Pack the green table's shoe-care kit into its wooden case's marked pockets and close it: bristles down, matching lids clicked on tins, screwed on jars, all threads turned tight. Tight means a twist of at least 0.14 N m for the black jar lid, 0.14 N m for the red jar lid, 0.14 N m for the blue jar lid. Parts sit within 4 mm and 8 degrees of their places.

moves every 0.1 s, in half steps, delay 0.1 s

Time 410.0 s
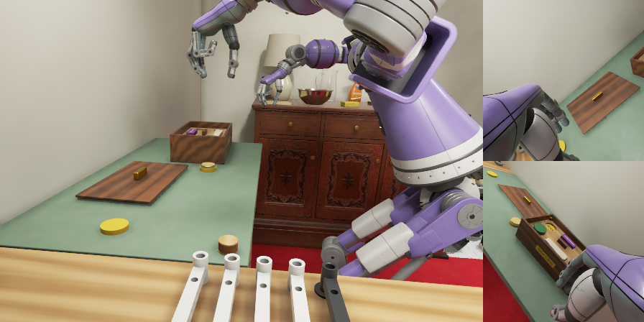C517 R533536580500600500403500474026t515526624i524567625m506568625r490540566e627487598 L488507427500600500597500475045t515491625i521429627m504433626r490460566e549487359

B491459481
B490459480
B490460481
B490460481
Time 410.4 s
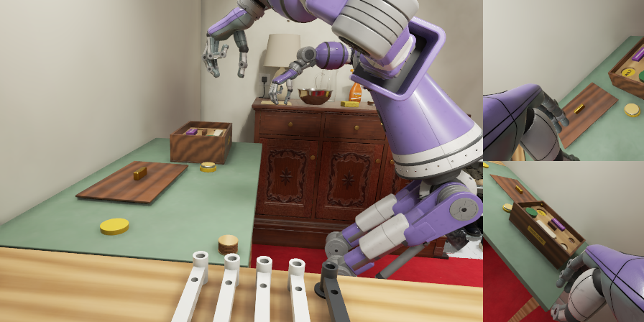C517 R549536602500600500402500480026t515526624i524567625m506568625r490540566e646487616 L494507452500600500595500469045t515491625i521429627m504433626r490460566e551487383

B491460481
B491461481
B492462482
B492464483
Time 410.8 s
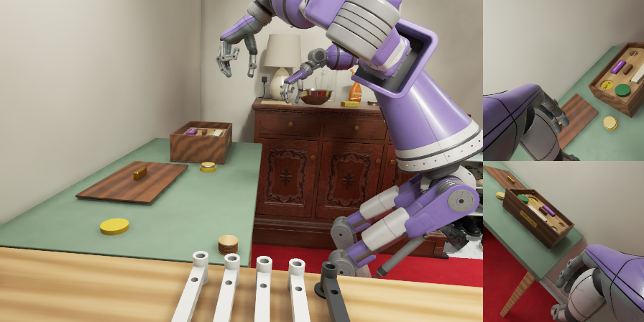C517 R563536621500600500401500486026t515526624i524567625m506568625r490540566e661487629 L500507474500600500593500464045t515491625i521429627m504433626r490460566e554487402

B492465483
B492467484
B493468485
B494471487
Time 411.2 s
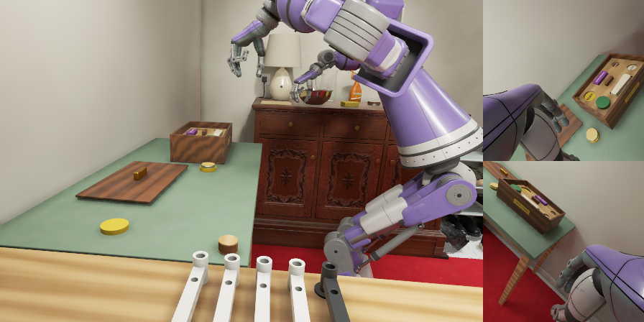C517 R575536634500600500401500490026t515526624i524567625m506568625r490540566e671487637 L506507490500600500592500460045t515491625i521429627m504433626r490460566e556487414

B494474488
B495476489
B495479490
B496481491
